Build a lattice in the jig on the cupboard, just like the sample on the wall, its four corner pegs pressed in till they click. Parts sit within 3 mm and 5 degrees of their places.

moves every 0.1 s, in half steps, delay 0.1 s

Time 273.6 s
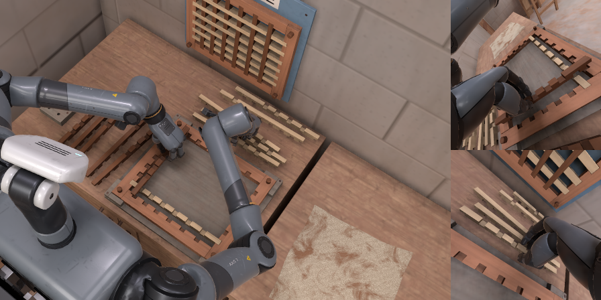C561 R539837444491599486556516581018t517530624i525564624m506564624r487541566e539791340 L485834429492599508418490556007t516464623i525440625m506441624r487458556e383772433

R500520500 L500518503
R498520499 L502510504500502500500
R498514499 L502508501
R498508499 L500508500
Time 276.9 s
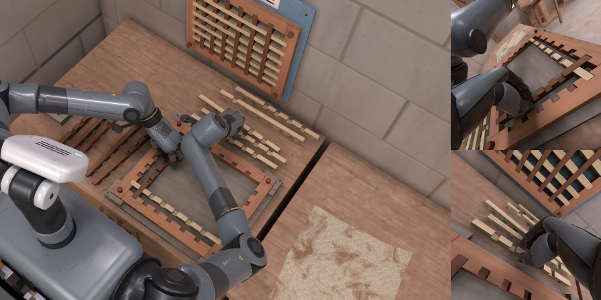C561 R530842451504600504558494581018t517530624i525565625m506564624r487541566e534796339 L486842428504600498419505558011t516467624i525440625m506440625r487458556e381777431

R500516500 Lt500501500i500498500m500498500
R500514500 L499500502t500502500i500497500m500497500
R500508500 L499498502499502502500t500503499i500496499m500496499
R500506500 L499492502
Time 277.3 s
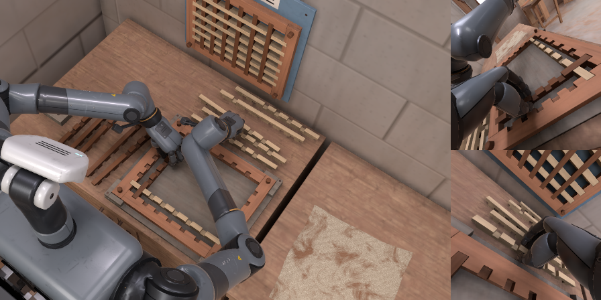C561 R530844451504600505558494581018t517530624i525565625m506564624r487541566e533797339 L486842429504600497419505559015t516468623i525437624m506437624r487458556e381777431

L496478502t500503500i500500499m500499500
Rm500501501 L489466506t500503500i500502500m500501500
L463462521r500501503
L432468536t500501500i500500501r500501505
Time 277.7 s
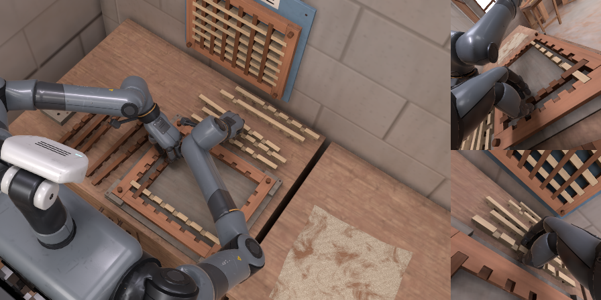C561 R530844451504600505558493581018t517530624i525565625m506563624r487541566e533797339 L482836431504600497419505559019t516472623i525437624m506436624r487458557e377773431

L410480546500498500500t500499501r500501508
L403494551
L402500553r500501505e445450479
Rm500501501 L403502554m500500501e455452479
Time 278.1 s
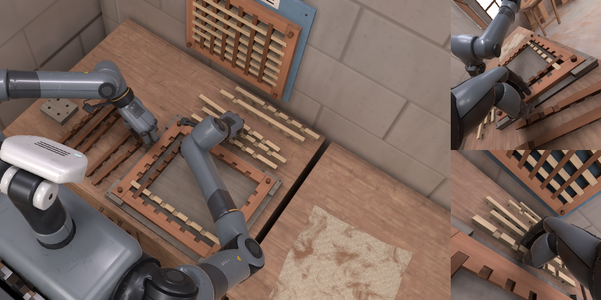C561 R530844451504600505558493581018t517530624i525565625m506564624r487541566e533797339 L461833441504600498419505558018t516471624i525436625m506436624r487459565e363763426

L403502554e460454479
L402502553
Rm500502501 L402500553
L403502554
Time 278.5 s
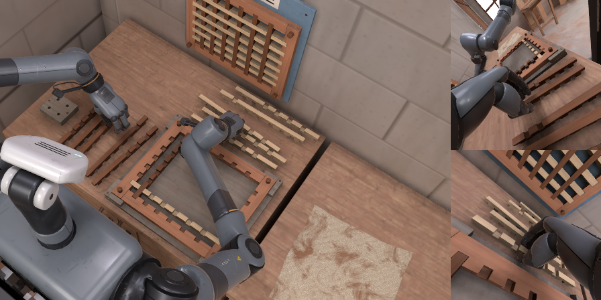C561 R530844451504600505558493581018t517530624i525565625m506564625r487541566e533797339 L440833452504600498419505558018t516471624i525436625m506436625r487460566e356753422

L405506552
L411512548
Rm500502500 L439526534499500502500
L470538516
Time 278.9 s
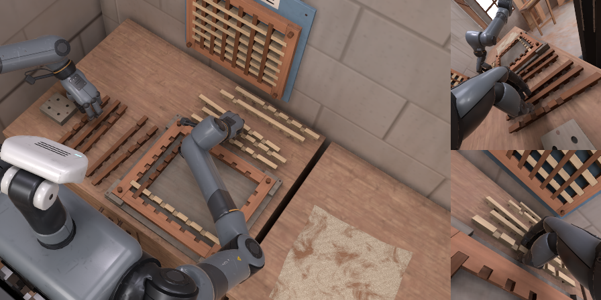C561 R530844451504600505558493581018t517530624i525565625m506564625r487541566e533797339 L422836462505600497419505558018t516471624i525436625m506436625r487460566e353751419

R500506500 L490528505
L499510502
hold
hold
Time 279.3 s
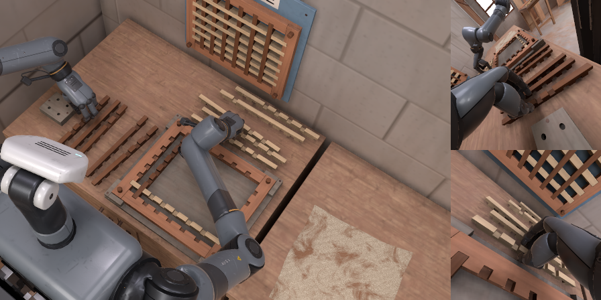C561 R530844451504600505558493581018t517530624i525565625m506564624r487541566e533797339 L421839462504600497419505558018t516471624i525436625m506436625r487460566e353754419

R500506500t500505500i499493500m500496501
Rm500496500
R500508500t500505500i499493499m500495500
Rt500500499i500497499m500495500
R500508500499498502500t501514495i499491497m500495498r500500499
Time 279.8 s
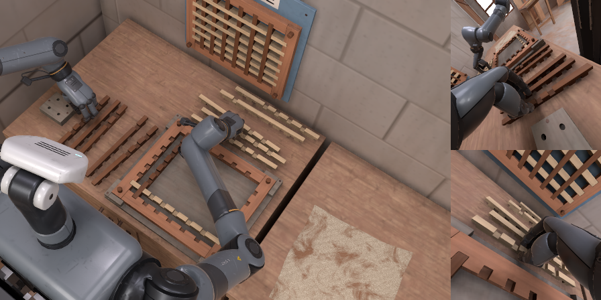C561 R530844451504600505558493581011t517532624i525559625m506560624r487541566e533797339 L421839462504600497419505558018t516471624i525436625m506436625r487460566e353754419

R500506500t503529488i499485494m500489494r500500497
R500494500t506540480i498480491m500485491
R500478500r500500497
R500452500t506537481i498479491r500500497e514486502
